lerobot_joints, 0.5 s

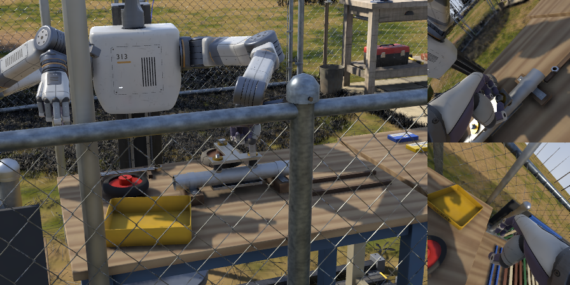R joints 82 44 -57 102 -121 95 -132, 604 -209 221, 0 0 -100, 100 -1 0, 48, tips 15 15 124, 24 78 125, 6 79 125, -10 40 66, -21 39 60. L joints 101 26 -114 54 121 -115 -162, 575 270 102, 0 -1 -100, 99 -13 0, 11, tips 17 -29 107, 17 -66 108, 6 -44 74, -10 -40 66, -21 -39 59. Torso joints 594. Base. Camera 2090 -86 651, -94 16 -31, 17 98 -2
{"right_j1.pos": 81.5, "right_j2.pos": 43.6, "right_j3.pos": -56.9, "right_j4.pos": 102.0, "right_j5.pos": -121.0, "right_j6.pos": 94.8, "right_j7.pos": -132.0, "right_grip.pos": 50, "right_thumb_x.pos": 15.1, "right_thumb_y.pos": 15.1, "right_thumb_z.pos": 124.1, "right_index_x.pos": 23.6, "right_index_y.pos": 78.2, "right_index_z.pos": 125.3, "right_middle_x.pos": 6.0, "right_middle_y.pos": 78.8, "right_middle_z.pos": 125.1, "right_ring_x.pos": -10.1, "right_ring_y.pos": 40.0, "right_ring_z.pos": 66.4, "right_little_x.pos": -21.3, "right_little_y.pos": 39.0, "right_little_z.pos": 59.6, "left_j1.pos": 100.7, "left_j2.pos": 25.8, "left_j3.pos": -114.4, "left_j4.pos": 53.9, "left_j5.pos": 121.2, "left_j6.pos": -115.3, "left_j7.pos": -161.7, "left_grip.pos": 11, "left_thumb_x.pos": 17.3, "left_thumb_y.pos": -28.9, "left_thumb_z.pos": 106.6, "left_index_x.pos": 17.4, "left_index_y.pos": -65.6, "left_index_z.pos": 107.5, "left_middle_x.pos": 6.5, "left_middle_y.pos": -43.6, "left_middle_z.pos": 74.5, "left_ring_x.pos": -9.6, "left_ring_y.pos": -40.5, "left_ring_z.pos": 65.7, "left_little_x.pos": -21.5, "left_little_y.pos": -39.4, "left_little_z.pos": 59.1, "t1.pos": 594.3, "forward.pos": 0.0, "left.pos": 0.0, "turn_left.pos": 0.0}

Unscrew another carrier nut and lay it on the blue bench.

{"right_j1.pos": 81.5, "right_j2.pos": 43.6, "right_j3.pos": -56.9, "right_j4.pos": 102.0, "right_j5.pos": -121.0, "right_j6.pos": 94.8, "right_j7.pos": -132.0, "right_grip.pos": 51, "right_thumb_x.pos": 15.3, "right_thumb_y.pos": 14.8, "right_thumb_z.pos": 124.2, "right_index_x.pos": 23.6, "right_index_y.pos": 78.4, "right_index_z.pos": 125.3, "right_middle_x.pos": 5.9, "right_middle_y.pos": 78.8, "right_middle_z.pos": 125.1, "right_ring_x.pos": -10.1, "right_ring_y.pos": 40.1, "right_ring_z.pos": 66.6, "right_little_x.pos": -20.6, "right_little_y.pos": 39.1, "right_little_z.pos": 59.7, "left_j1.pos": 100.9, "left_j2.pos": 25.3, "left_j3.pos": -114.6, "left_j4.pos": 54.6, "left_j5.pos": 119.0, "left_j6.pos": -116.0, "left_j7.pos": -165.4, "left_grip.pos": 7, "left_thumb_x.pos": 17.3, "left_thumb_y.pos": -33.9, "left_thumb_z.pos": 106.6, "left_index_x.pos": 17.4, "left_index_y.pos": -60.6, "left_index_z.pos": 107.5, "left_middle_x.pos": 6.5, "left_middle_y.pos": -43.8, "left_middle_z.pos": 73.8, "left_ring_x.pos": -9.6, "left_ring_y.pos": -40.5, "left_ring_z.pos": 65.8, "left_little_x.pos": -21.3, "left_little_y.pos": -39.4, "left_little_z.pos": 59.2, "t1.pos": 594.3, "forward.pos": 0.0, "left.pos": 0.2, "turn_left.pos": 0.0}
